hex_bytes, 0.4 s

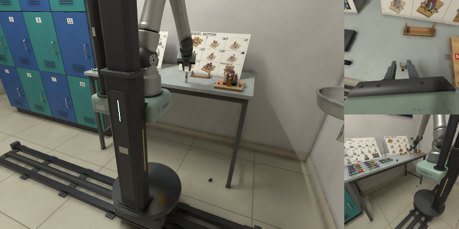R 101 284 1252, 10 78 62, 99 0 -16, 29. Base. Camera 1141, 1 44 90, 100 -2 0

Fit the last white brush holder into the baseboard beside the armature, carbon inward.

79B80F8EF800800800BC6800800800
